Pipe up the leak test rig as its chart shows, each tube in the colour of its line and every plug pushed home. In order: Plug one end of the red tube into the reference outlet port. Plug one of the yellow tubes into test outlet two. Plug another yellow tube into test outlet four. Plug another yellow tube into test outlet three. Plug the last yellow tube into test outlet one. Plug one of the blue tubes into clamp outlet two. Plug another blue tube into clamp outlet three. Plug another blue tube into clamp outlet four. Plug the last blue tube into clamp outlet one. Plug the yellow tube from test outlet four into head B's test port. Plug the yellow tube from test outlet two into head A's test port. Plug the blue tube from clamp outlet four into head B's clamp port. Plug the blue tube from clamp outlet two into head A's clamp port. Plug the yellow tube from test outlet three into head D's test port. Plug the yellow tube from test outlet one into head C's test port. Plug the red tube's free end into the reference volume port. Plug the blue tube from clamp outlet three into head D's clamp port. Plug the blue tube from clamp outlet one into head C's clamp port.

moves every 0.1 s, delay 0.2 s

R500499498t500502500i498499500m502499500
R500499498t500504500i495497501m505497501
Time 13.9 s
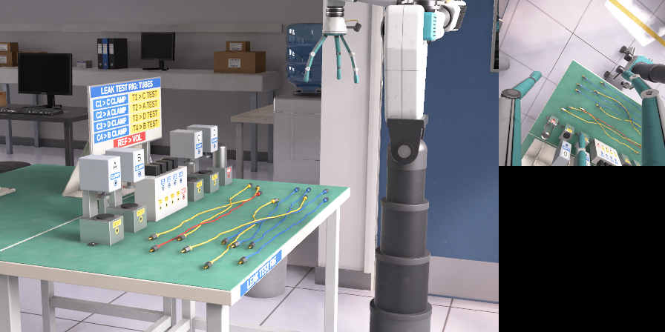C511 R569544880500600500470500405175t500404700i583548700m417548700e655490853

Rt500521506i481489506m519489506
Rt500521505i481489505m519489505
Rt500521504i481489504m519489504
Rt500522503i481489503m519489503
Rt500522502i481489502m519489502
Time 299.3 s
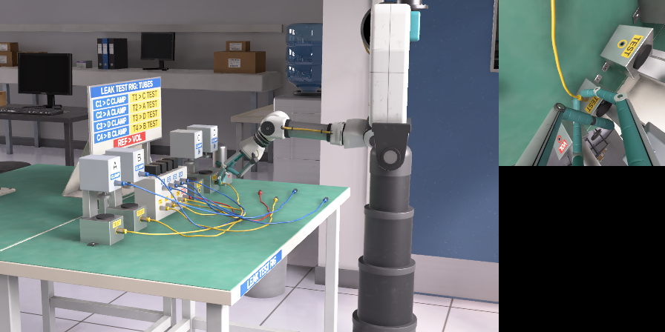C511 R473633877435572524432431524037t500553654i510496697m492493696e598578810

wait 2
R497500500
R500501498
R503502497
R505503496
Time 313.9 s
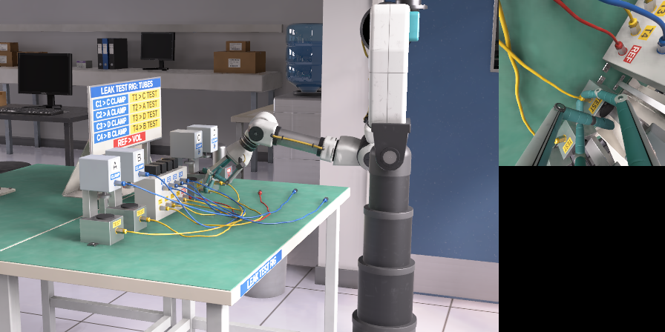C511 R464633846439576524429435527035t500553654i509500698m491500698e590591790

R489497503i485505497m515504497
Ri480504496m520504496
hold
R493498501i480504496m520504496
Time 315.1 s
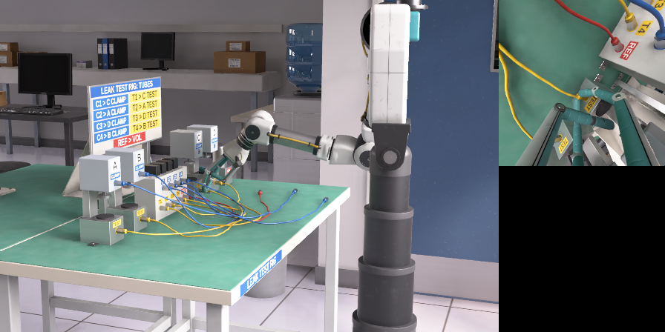C511 R462632847439576524429434527037t500553654i509494697m491494697e588591791

hold
hold
hold
hold
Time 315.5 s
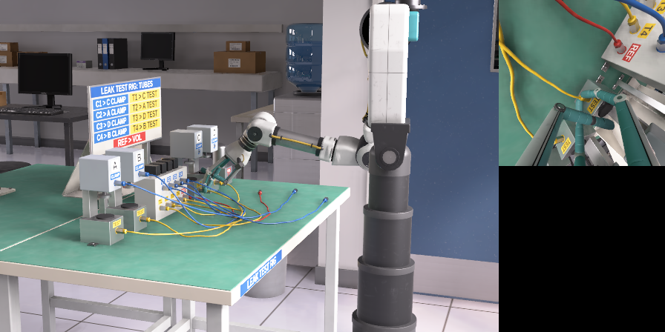C511 R463633846439575524430434527034t500553654i509499698m491499699e590591790

Ri509505499m492505499
Ri507504498m493504498
Ri507503498m493503498
Ri508505500m491505500
Ri504505502m496505502
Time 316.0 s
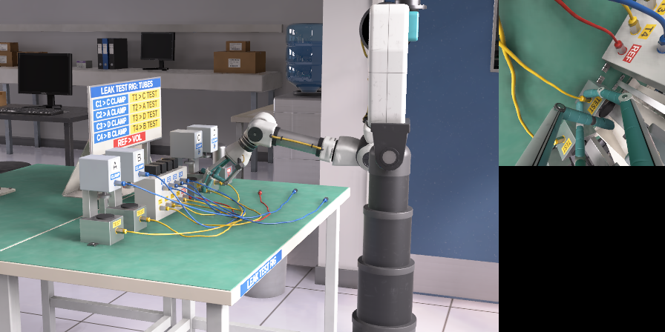C511 R463633846439575524430434527042t500553654i515503697m485503697e590591790

Ri501505502m500505502
Ri498503502
Rm502501501
hold
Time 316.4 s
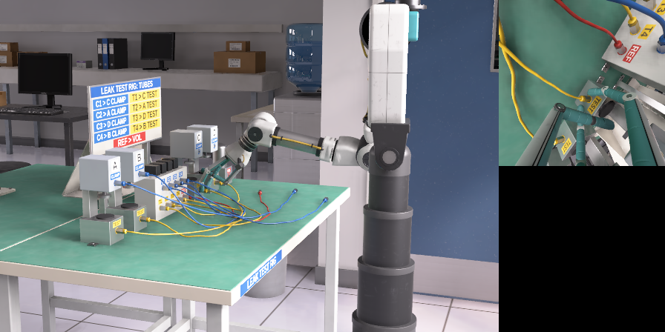C511 R463633846439575524430434527050t500553654i519509699m481509699e590591790

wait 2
R509491497
R519483496500501500500
R529478498500506500500
R535480502500512500500
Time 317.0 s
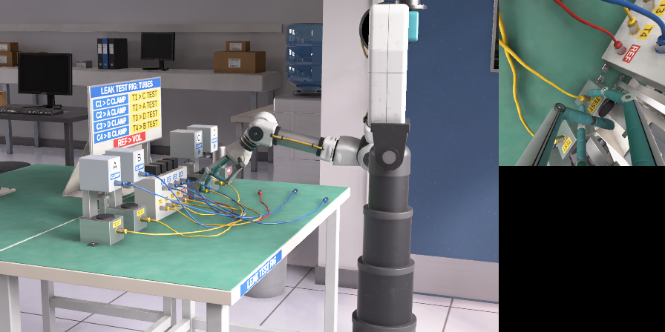C511 R465632846439575524430434527049t500553654i518510699m482509700e590591790

R534485504500517500500
R532489507500521500500
R528493507500523500500
R526495509501524500500
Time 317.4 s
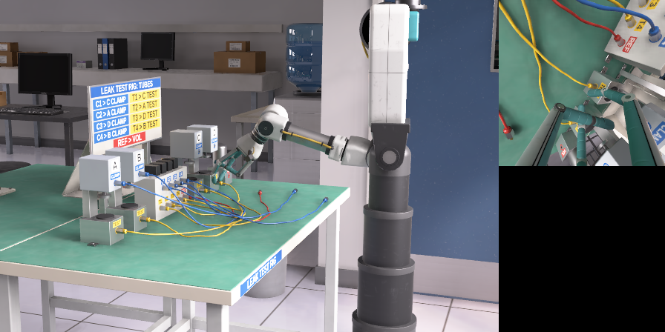C511 R475626847442575532434434536049t500553654i518510699m482509700e597592786

R523496509501524500500
R522496509501524500500
R521497509501524500500
R521498508501524500500
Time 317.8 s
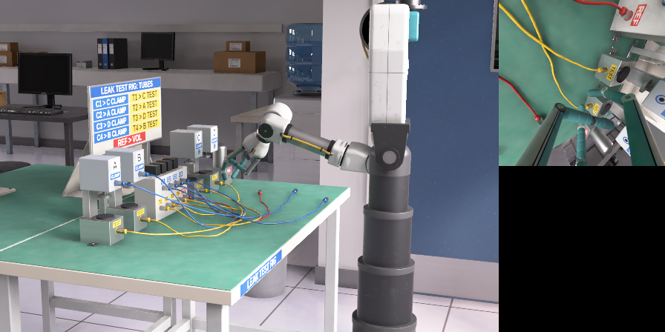C511 R484625851452575546446434552049t500553654i518510699m482509700e595596776

R520498508501524500500
R520498509500524500500
R521498510500524500500
R521497510501524500500
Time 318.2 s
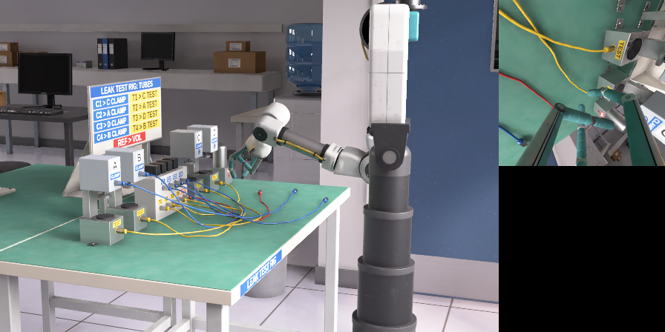C511 R492624855466575557462434564049t500553654i518510699m482509700e590598768

R522499510501524499500
R523500511501524500500
R523506512501524500500e481498497
R521511511501522500500
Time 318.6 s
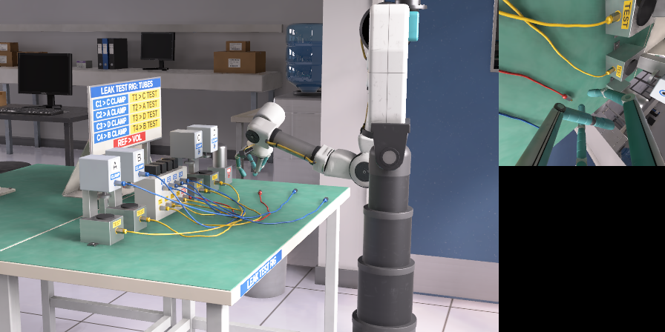C511 R500624860483575564481434572049t500553654i518510699m482509700e582598762

R515518507501517500500
R508520504500510500500
R504515501
hold
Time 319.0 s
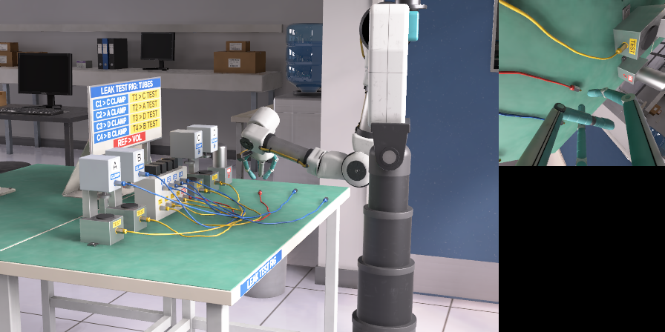C511 R507629864498574567498433574049t500553654i518510699m482509700e577598761

R501502499
hold
hold
hold
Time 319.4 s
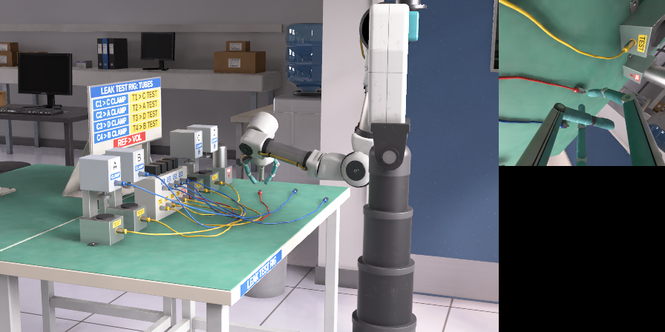C511 R507632864500575567500433575049t500553654i518510699m482509700e576598760

R500509499501502500500
R500519499501503500500
R499524499501503500500
R499521499500503500500
R500513499
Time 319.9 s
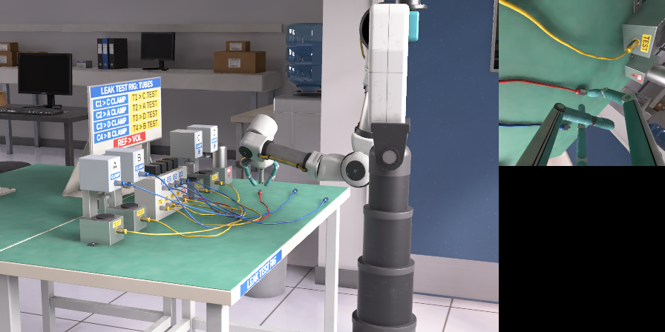C511 R507634864501574567501433574049t500553654i518510699m482509700e576598760

hold
hold
hold
hold
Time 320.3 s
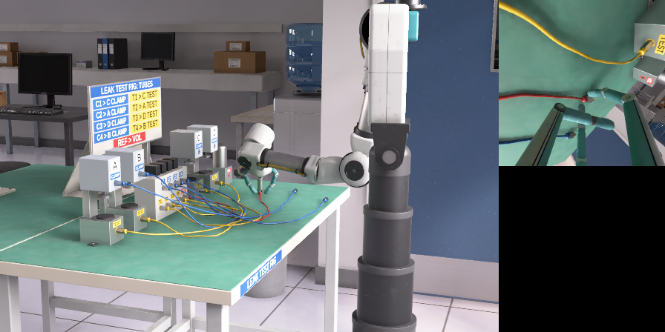C511 R507640864503574567502433574049t500553654i518510699m482509700e575598759

Ri492496499m509496498
hold
Ri492495498m509496498
Ri492495498m508495498
Ri491495498
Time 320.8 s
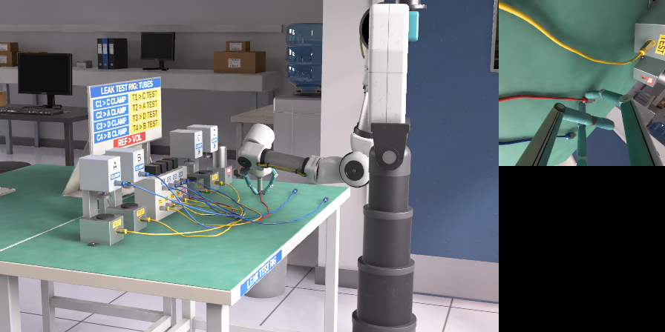C511 R507640864503574567502433574041t500553654i512507699m489507698e575598759

Ri492496498
Ri493497498m507498498
hold
hold
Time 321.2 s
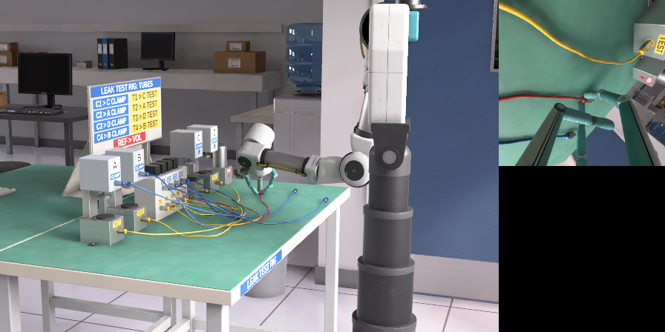C511 R507640864503574567503433574038t500553654i511505699m490505698e575598759

R501499499
R501498499
R501496499
R501493499
R501487499
R500482499
R500477499
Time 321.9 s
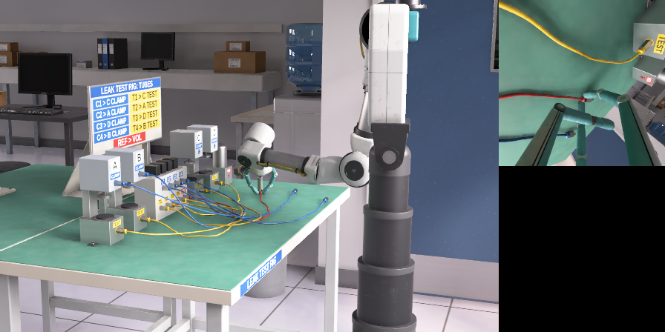C511 R507639864503574567502433574038t500553654i511504699m490504698e575598759

R501476499
R501481499
hold
hold
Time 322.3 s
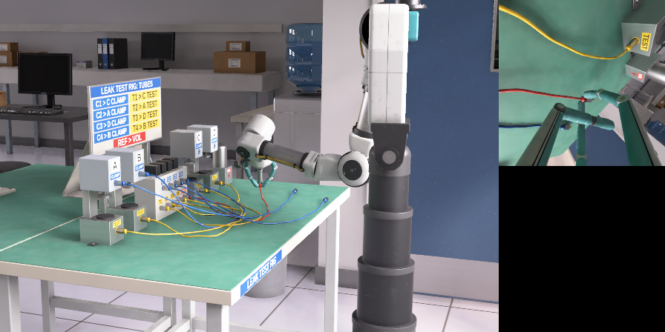C511 R507633864502574567502433574037t500553654i511504699m490504698e574598759

hold
hold
R500487506500494500500e507500511
R499478513500488500500e512500519
R499473521500482500500e518499527
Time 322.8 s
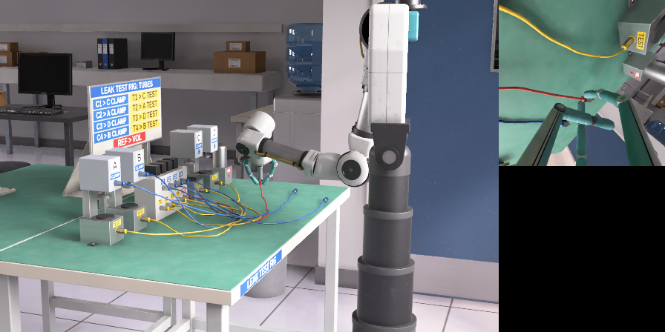C511 R507631864502574567502433574037t500553654i511504699m490504698e574597759

R498476525500479500500e522498531
R498481528500477500500
R498486529500475500500
R497490529500475500500
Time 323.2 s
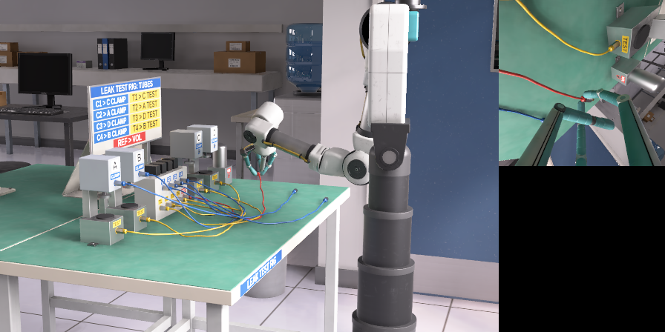C511 R506624871490574566488433573037t500553654i511504699m490504698e578597766

R497493529500475500500
R497494528500475501500
R497496528500475500500
R498497529500475500500
